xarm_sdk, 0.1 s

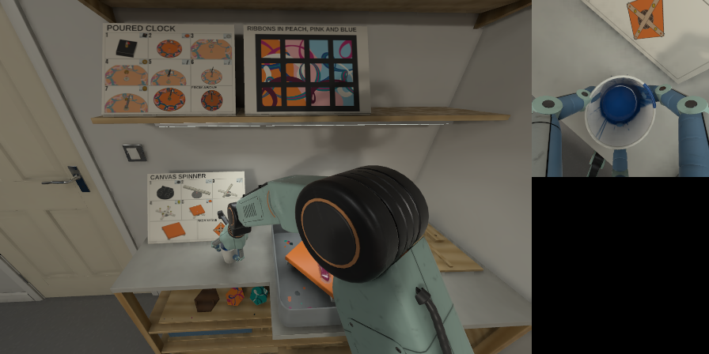R 557 163 62, 38 18 -91, -3 -98 -21, 59, tips 0 -37 146, 33 19 146, -33 18 146. Base. Camera 69 181 613, 84 -28 -47, -32 -95 0
arm.set_servo_cartesian([556.7, 162.9, 62.2, -166.8, -21.6, -6.7])
arm.set_gripper_position(355)
arm.move_thumb(0.0, -36.7, 146.5)
arm.move_index(33.3, 19.2, 146.2)
arm.move_middle(-33.0, 18.5, 145.8)
base.move(0.0, 0.0, 0.0)

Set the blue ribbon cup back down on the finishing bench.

arm.set_servo_cartesian([556.6, 162.9, 62.4, -166.8, -21.6, -6.7])
arm.set_gripper_position(340)
arm.move_thumb(0.0, -37.2, 146.5)
arm.move_middle(-32.6, 18.5, 145.9)
base.move(-0.1, -0.1, 0.0)
